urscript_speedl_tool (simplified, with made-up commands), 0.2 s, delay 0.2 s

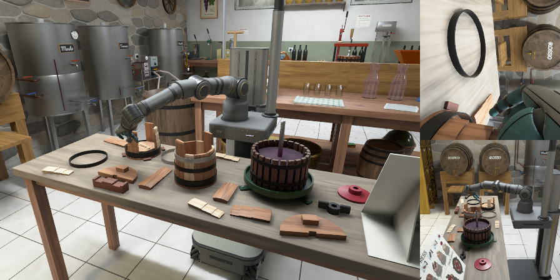R -354 414 1090, 18 79 59, -93 -5 35, 44, tips 13 1 105, 12 78 105, 5 36 62. Base. Camera 514, 0 36 93, 100 0 0

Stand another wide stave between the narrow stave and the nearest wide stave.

speedl(in_tool([0.096, -0.108, -0.086, -0.09, 0.27, -0.65]), a=5)
rq_move(116)
set_thumb([0.000, 0.000, 0.000])
set_index([0.000, 0.000, 0.000])
set_middle([0.000, 0.000, 0.000])
set_base([0.000, 0.000, 0.00])
